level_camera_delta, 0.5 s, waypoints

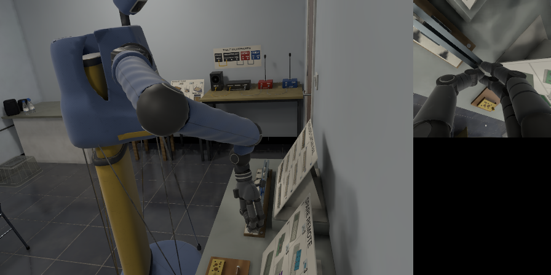R 98 721 906, 10 96 -27, 41 -28 -87, 0, tips 0 -6 174, 15 5 177, -15 2 176. Base. Camera 798, -4 37 93, 99 10 0

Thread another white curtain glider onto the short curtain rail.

R503500512500500500501t500520488i500483491m500484491 B500500500
